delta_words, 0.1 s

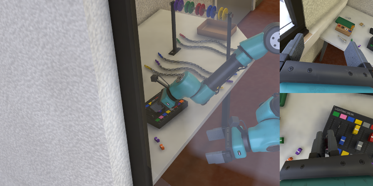R -31 1168 1514, -70 69 18, 22 -4 98, 11. L 141 975 1041, -96 26 14, 14 0 99, 94. Camera 1261, -5 58 81, 100 8 0

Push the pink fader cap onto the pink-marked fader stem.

R left 7 down 3 away 15 tipaway 1 cw 10 tipleft 2 close 11 L right 0
